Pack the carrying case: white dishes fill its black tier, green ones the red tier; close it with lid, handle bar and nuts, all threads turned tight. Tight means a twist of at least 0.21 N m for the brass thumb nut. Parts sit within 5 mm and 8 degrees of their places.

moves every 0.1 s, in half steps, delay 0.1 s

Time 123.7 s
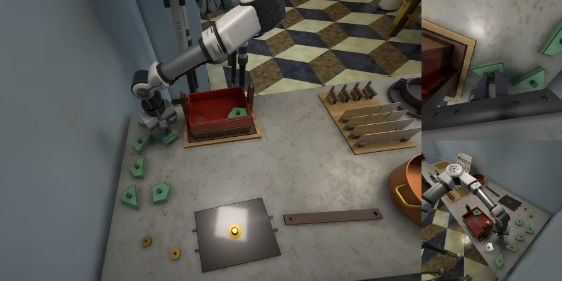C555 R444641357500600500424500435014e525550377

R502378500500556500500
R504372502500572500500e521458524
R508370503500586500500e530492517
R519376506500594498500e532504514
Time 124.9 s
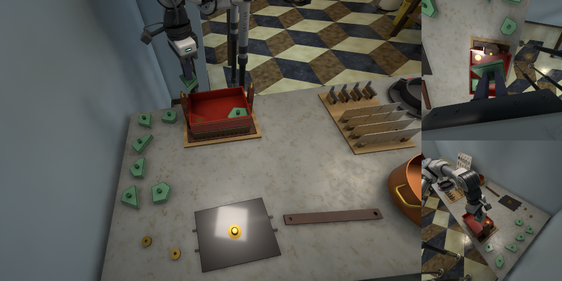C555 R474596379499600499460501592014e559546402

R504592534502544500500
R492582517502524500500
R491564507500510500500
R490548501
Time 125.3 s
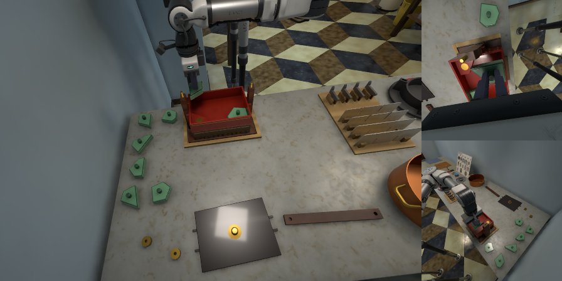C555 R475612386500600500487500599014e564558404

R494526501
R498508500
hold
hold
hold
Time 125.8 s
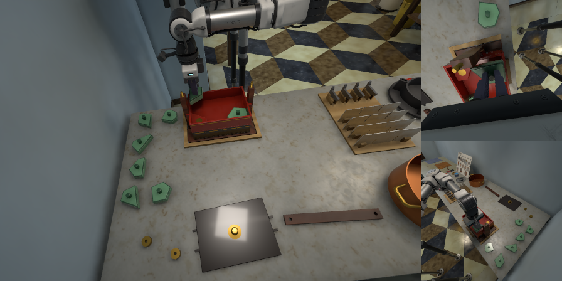C555 R474619386500600500488500599014e563561403

hold
R500500500
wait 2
R498506500
R498514500500498500500
R498522500
R498528500
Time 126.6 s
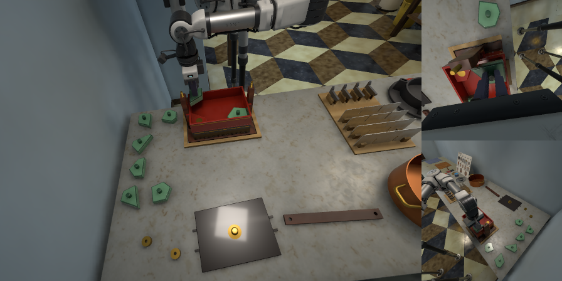C555 R474621386500600500487500599014e563561402

R496532502
R496536502
R498534502
R500528500
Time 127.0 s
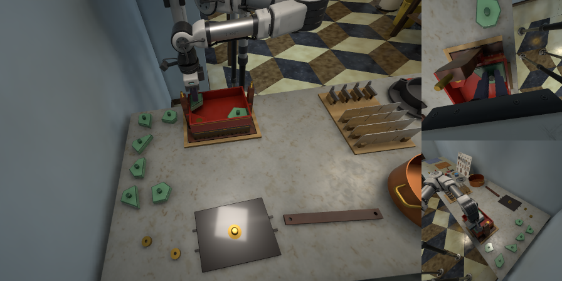C555 R473628386500600500487500599014e562564401

R500520500
R500516500
hold
hold
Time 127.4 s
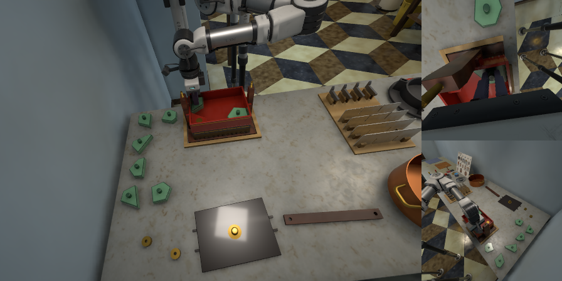C555 R473632386500600500487500599014e562567401

hold
R500502500500500500510
R500502500500500500507
hold
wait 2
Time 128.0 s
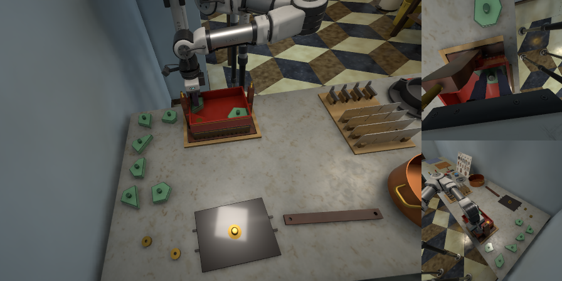C555 R473633386500600500487500599024e562567401

hold
hold
hold
R500476500
R494452501500498500500e496482496
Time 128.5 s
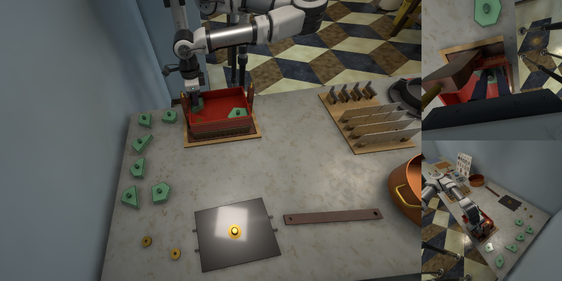C555 R473633386500600500487500599021e562567401

R465446508500482500500e470478469
R432456518502462498503e438474437
R406474523504440496500e403472415
R390490525504422496507e383478411
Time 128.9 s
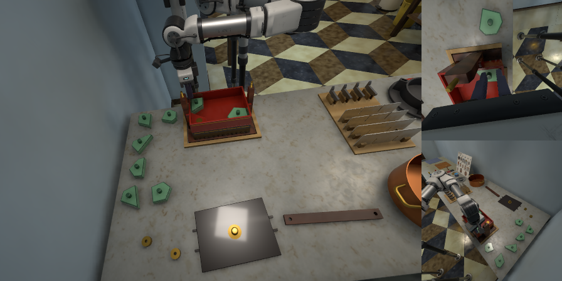C555 R466623388501600500474500597021e556562395

R387498517504412496500
R392500505504408498511
R401500483504406498500
R411498464506406497504
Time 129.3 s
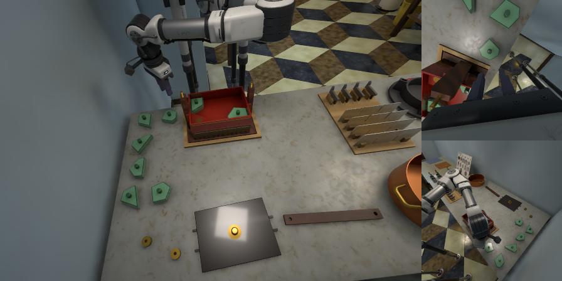C555 R443621391503600504423500564032e530558378

R423498443506408499500
R437500423506408501500e456508487
R453502405506408501500
R464506396506410503500
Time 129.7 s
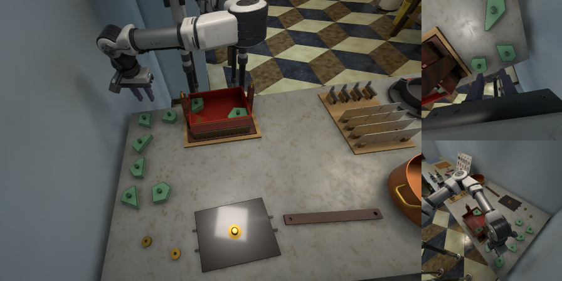C555 R428621382501600509400501509036e516557373

R468520397504418504500
R471540409502432504503
R476554434500454502500
R483558460500474502500
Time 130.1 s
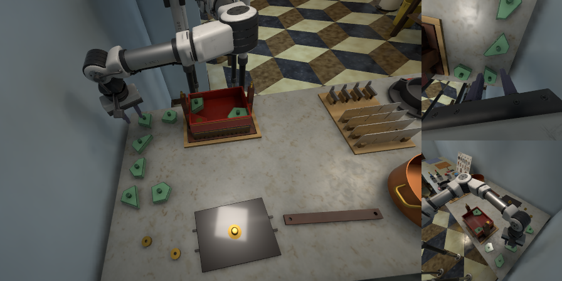C555 R419626359493599512417500444036e511560372

R488554479
R491544491498498500500
R496524496
R500508498
